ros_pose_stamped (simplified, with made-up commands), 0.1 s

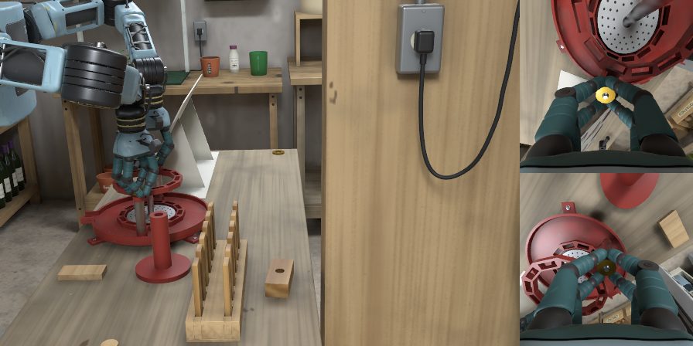R 337 -98 136, 0 0 -100, -81 -59 0, 0, tips 19 -6 132, 19 9 131, -19 10 131, -19 -10 131. L 380 113 136, 0 0 -100, -98 -18 0, 0, tips 19 4 131, 19 -8 131, -19 -11 130, -19 8 131. Base. Camera 387 -1365 596, 16 93 -33, 98 -18 -3
right_pose: {position: {x: 0.3373, y: -0.0979, z: 0.1359}, orientation: {x: -0.890, y: 0.455, z: 0.001, w: 0.002}}
right_gripper: {position: 0.0000}
right_thumb: {thumb_x: 0.0187, thumb_y: -0.0064, thumb_z: 0.1320}
right_index: {index_x: 0.0186, index_y: 0.0087, index_z: 0.1314}
right_middle: {middle_x: -0.0186, middle_y: 0.0104, middle_z: 0.1315}
right_ring: {ring_x: -0.0186, ring_y: -0.0098, ring_z: 0.1312}
left_pose: {position: {x: 0.3797, y: 0.1125, z: 0.1357}, orientation: {x: 0.770, y: -0.638, z: -0.001, w: 0.002}}
left_gripper: {position: 0.0000}
left_thumb: {thumb_x: 0.0187, thumb_y: 0.0043, thumb_z: 0.1312}
left_index: {index_x: 0.0186, index_y: -0.0077, index_z: 0.1313}
left_middle: {middle_x: -0.0186, middle_y: -0.0107, middle_z: 0.1303}
left_ring: {ring_x: -0.0186, ring_y: 0.0084, ring_z: 0.1309}
base: {forward: 0.0000, left: 0.0000, turn_left: 0.000}

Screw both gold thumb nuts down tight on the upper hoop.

right_pose: {position: {x: 0.3364, y: -0.0978, z: 0.1354}, orientation: {x: -0.786, y: 0.618, z: 0.001, w: 0.002}}
right_thumb: {thumb_x: 0.0187, thumb_y: -0.0056, thumb_z: 0.1309}
right_index: {index_x: 0.0186, index_y: 0.0046, index_z: 0.1312}
right_middle: {middle_x: -0.0186, middle_y: 0.0100, middle_z: 0.1309}
right_ring: {ring_x: -0.0186, ring_y: -0.0063, ring_z: 0.1310}
left_pose: {position: {x: 0.3801, y: 0.1124, z: 0.1363}, orientation: {x: 0.615, y: -0.788, z: 0.001, w: -0.001}}
left_thumb: {thumb_x: 0.0186, thumb_y: -0.0055, thumb_z: 0.1258}
left_index: {index_x: 0.0186, index_y: 0.0067, index_z: 0.1238}
left_middle: {middle_x: -0.0186, middle_y: 0.0036, middle_z: 0.1239}
left_ring: {ring_x: -0.0186, ring_y: -0.0076, ring_z: 0.1224}
base: {forward: 0.0002, left: 0.0001, turn_left: 0.000}
